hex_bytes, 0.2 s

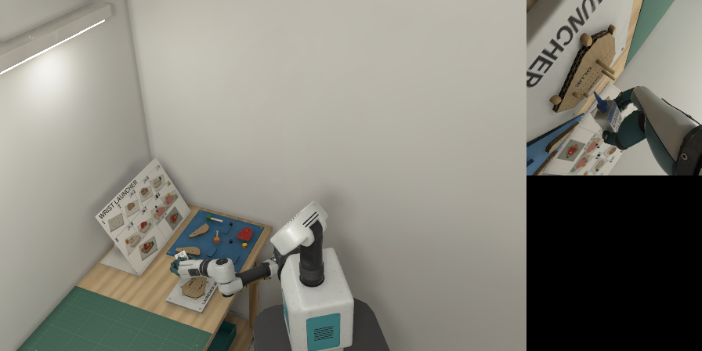R -299 1374 1306, -43 23 87, -86 20 -47, 39, tips 16 18 124, 24 72 125, 6 72 126, -10 43 56, -22 42 51. Base. Camera 1450, 0 59 80, 100 -1 0

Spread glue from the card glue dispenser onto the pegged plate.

84081D816800800800BDE800800800800800800800800800800800800800800800800800800
